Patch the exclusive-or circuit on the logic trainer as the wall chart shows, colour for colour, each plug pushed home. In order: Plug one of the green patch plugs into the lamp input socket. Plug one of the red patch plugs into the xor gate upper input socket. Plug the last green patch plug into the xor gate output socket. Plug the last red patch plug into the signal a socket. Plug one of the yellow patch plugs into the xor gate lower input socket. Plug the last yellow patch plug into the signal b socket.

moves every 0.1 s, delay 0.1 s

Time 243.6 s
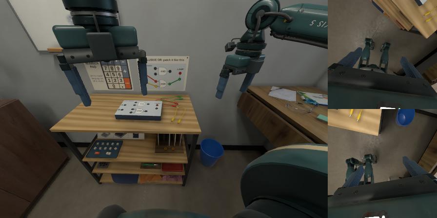C536 R563548339500600500593500538110e614510286 L474533304500600501592500539110e416492260

hold
R500497500 L500497500
R500490500e500491500 L500490500e500491500
R500482500e500482500 L500482500e500482500
R500477500e500478500 L500477500e500478500
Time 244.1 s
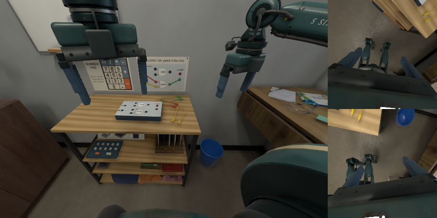C536 R563547339500600500593500538110e614511286 L474532304500600500592500539110e416493260

R500476500e499478500 L500477500e501479500
R500477500e499478499 L500477500e501479500
R500483500e501481500 L500482500e499480500
R500491500e502487501 L500490500e498485501
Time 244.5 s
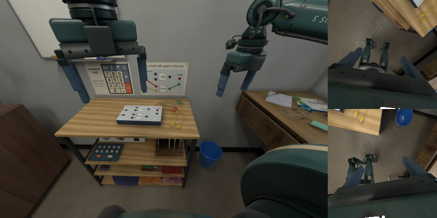C536 R563546339500600500593500538110e614510286 L474531304500600501592500539110e416493260

L500498500
hold
hold
hold
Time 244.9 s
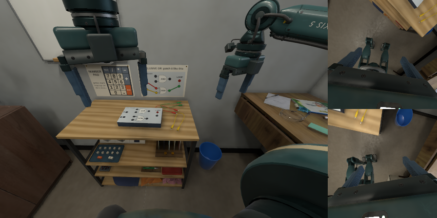C536 R563549339500600500593500538110e614511286 L474533304500600500592500539110e416492260

hold
B502501498
L500500500 B506505494
B511511488
B517516482
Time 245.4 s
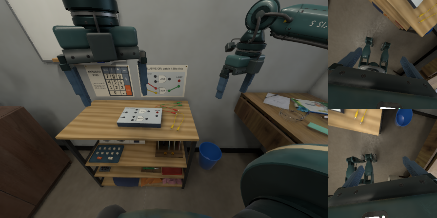C536 R563548339500600500593500538110e613510286 L474533304500600501592500539110e415492261

B523520476
B528524471
B532527467
B535530463
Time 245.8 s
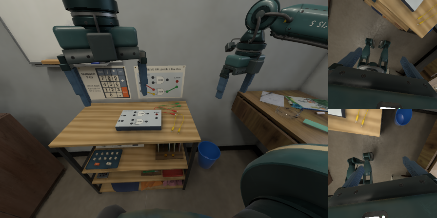C536 R563548339500600500593500538110e614510286 L474533304500600501592500539110e416492260

B537532460
B539534459
B540534459
B540534459
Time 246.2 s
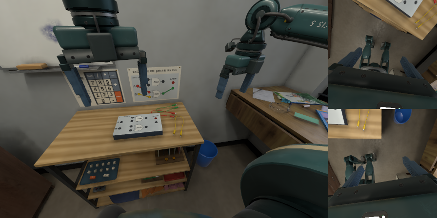C536 R563548339500600500593500538110e612511286 L474533304500600501592500539110e414492263

B539533460
B537531461
B534529464
B530526467
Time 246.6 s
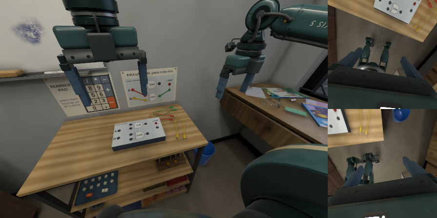C536 R563548339500600500593500538110e614511286 L474533304500600500592500539110e416492260

B526523472
B522519477
B517515482
B511510488
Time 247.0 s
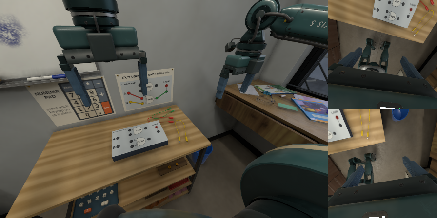C536 R563548339500600500593500538110e614510286 L474533304500600500592500539110e415492261

B505505495
hold
hold
hold
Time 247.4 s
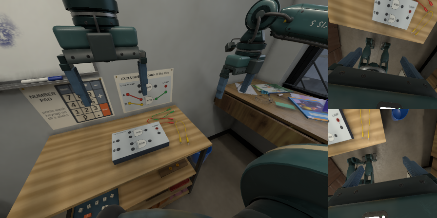C536 R563548339500600500593500538110e614510286 L474533304500600500592500539110e416492260

hold
hold
B505500500
B516500500
B523501500
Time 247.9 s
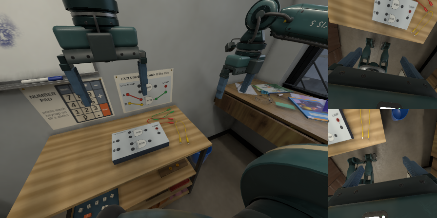C536 R563548339500600501593500538110e613511288 L474533304500600501592500539110e415493262

B519501500
hold
hold
hold
